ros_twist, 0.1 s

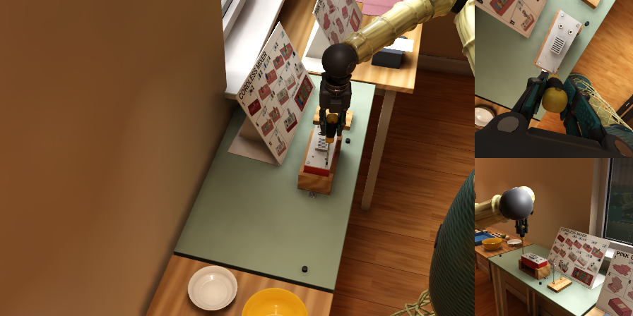R 552 -227 280, 0 -1 -100, -94 -34 1, 31. Base. Camera 286 888 1393, 31 -60 -74, -91 -42 -4

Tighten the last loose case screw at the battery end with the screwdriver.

twist: {linear: {x: -0.001, y: 0.007, z: -0.001}, angular: {x: 0.01, y: 0.00, z: 1.86}}
gripper: {position: 0.022}
cmd_vel: {linear: {x: 0.000, y: 0.000}, angular: {z: 0.00}}
